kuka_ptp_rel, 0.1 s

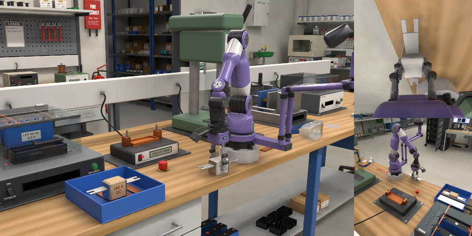R joints -16 5 142 -2 37 24, 178 58 31, -7 1 -100, -12 -99 0, 39. Camera 1073 833 447, -66 -72 -22, -74 67 0

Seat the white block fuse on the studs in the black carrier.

PTP_REL {A1 0.01, A2 -1.25, A3 -0.22, A4 -0.04, A5 1.47, A6 0.06}
GRIP(29.8)
